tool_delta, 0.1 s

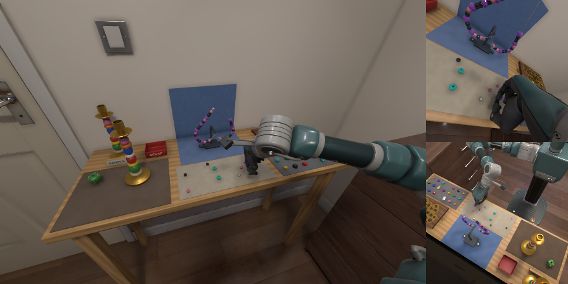R 122 368 388, 3 100 0, 0 0 100, 1, tips 18 34 106, 19 56 108, 6 44 68, -10 40 60, -21 39 54. Base. Head -18 33. Camera 402, 0 55 83, 100 0 0

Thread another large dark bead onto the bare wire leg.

R506508448500495489499t500504498i501496498m500500497r500501499l500500499 B500500500
